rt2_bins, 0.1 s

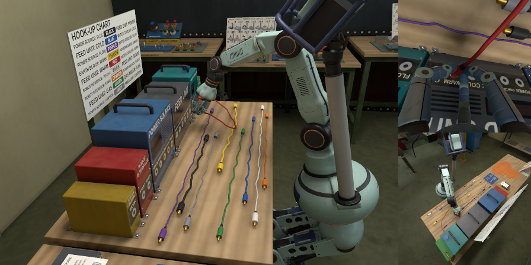R 499 -172 100, 43 1 -90, 30 94 15, 7, tips 0 -25 146, 5 2 147, -5 1 147. Base. Camera 200 1225 719, 19 -87 -46, -98 -18 -5

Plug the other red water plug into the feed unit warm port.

0 123 127 127 128 128 140 214 128 127 128 129 128 129 128 128 129 128 128 128
